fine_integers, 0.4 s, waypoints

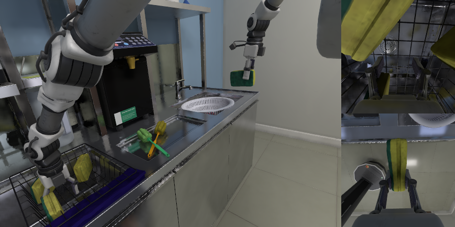R 701 -53 453, 10 10 -99, 72 -70 0, 26. L 392 729 156, 7 5 -100, 72 -70 1, 70. Camera -106 347 610, 94 -3 -35, -7 -99 -9
70063,-5306,45319,-28409,-11992,-1954,2619,39237,72886,15571,-28714,-12099,-1316,7020

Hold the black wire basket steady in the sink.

70071,-5299,45309,-28408,-11994,-1954,2385,39232,72886,14771,-28723,-12103,-1225,7017
